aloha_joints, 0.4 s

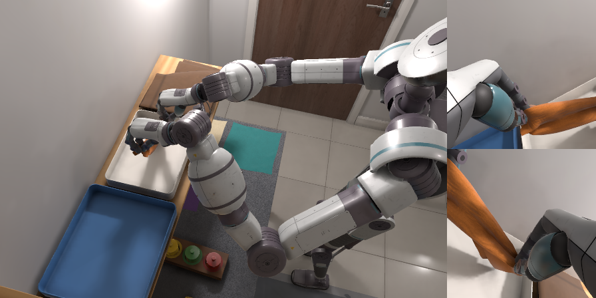R joints 68 15 -53 98 16 -90 54, 784 68 441, 29 3 -96, 96 0 29, 0, tips 21 50 153, 26 63 154, 4 61 155. L joints 59 31 -19 104 30 -90 25, 793 257 527, 29 -4 -96, -96 0 -29, 0, tips 18 -52 153, 32 -65 155, 6 -63 156. Torso joints 569. Base. Camera 420 898 1522, 10 -57 -82, -97 -23 4
[1.024, 0.535, -0.337, 1.807, 0.516, -1.568, 0.429, 0.00, 0.018, -0.052, 0.153, 0.032, -0.065, 0.155, 0.006, -0.063, 0.156, 1.191, 0.261, -0.922, 1.715, 0.280, -1.570, 0.949, 0.00, 0.021, 0.050, 0.153, 0.026, 0.063, 0.154, 0.004, 0.061, 0.155, 0.569, 0.000, 0.000, 0.000]

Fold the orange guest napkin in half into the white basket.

[1.063, 0.523, -0.336, 1.788, 0.486, -1.515, 0.418, 0.00, 0.025, -0.083, 0.139, 0.029, -0.045, 0.146, 0.007, -0.050, 0.148, 1.228, 0.255, -0.923, 1.685, 0.240, -1.517, 0.941, 0.00, 0.025, 0.082, 0.139, 0.029, 0.045, 0.145, 0.007, 0.050, 0.149, 0.569, 0.000, 0.000, 0.000]
